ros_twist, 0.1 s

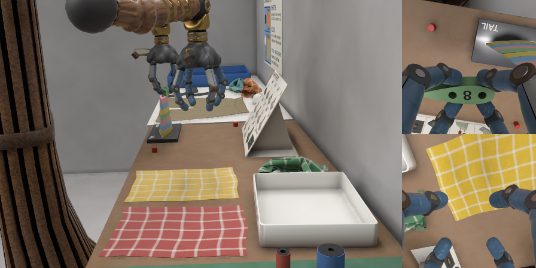R 420 -331 259, 0 0 -100, -17 99 0, 85, tips 0 -52 179, 51 0 179, 0 52 179, -52 0 179. L 433 167 229, 1 -1 -100, -57 82 -1, 38, tips 0 28 178, 28 1 178, -2 -29 178, -30 -1 179. Base. Camera 3 -1629 522, 29 92 -26, 95 -31 -4

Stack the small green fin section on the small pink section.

right_twist: {linear: {x: 0.000, y: 0.000, z: 0.000}, angular: {x: 0.00, y: 0.00, z: 0.00}}
right_gripper: {position: 0.085}
right_thumb: {thumb_x: 0.000, thumb_y: 0.000, thumb_z: 0.000}
right_index: {index_x: 0.000, index_y: 0.000, index_z: 0.000}
right_middle: {middle_x: 0.000, middle_y: 0.000, middle_z: 0.000}
right_ring: {ring_x: 0.000, ring_y: 0.000, ring_z: 0.000}
left_twist: {linear: {x: 0.026, y: 0.161, z: 0.077}, angular: {x: -0.01, y: -0.01, z: -0.14}}
left_gripper: {position: 0.022}
left_thumb: {thumb_x: 0.000, thumb_y: 0.000, thumb_z: 0.000}
left_index: {index_x: 0.000, index_y: 0.000, index_z: 0.000}
left_middle: {middle_x: 0.000, middle_y: 0.000, middle_z: 0.000}
left_ring: {ring_x: 0.000, ring_y: 0.000, ring_z: 0.000}
cmd_vel: {linear: {x: 0.000, y: 0.000}, angular: {z: 0.00}}
